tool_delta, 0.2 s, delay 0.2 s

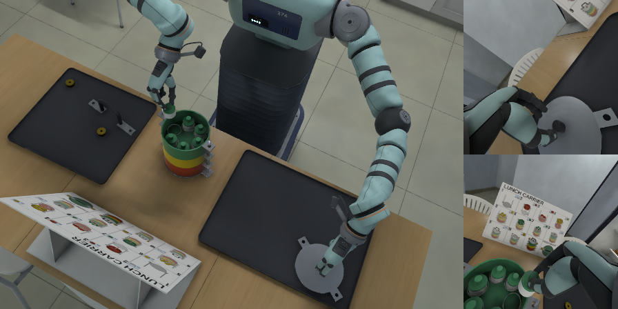R -95 886 645, 24 94 -24, -70 -1 -71, 3, tips 13 27 104, 14 48 106, 5 37 54. L 331 1061 295, 0 100 0, 55 0 83, 30, tips 13 -18 104, 20 -61 105, 5 -61 105. Base. Camera 1125, 7 87 49, 100 -8 0

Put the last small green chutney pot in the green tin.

R498492531500500500497t501512496i502488496m500500500 L500500500500500500499t500500500i500501500 B500500500
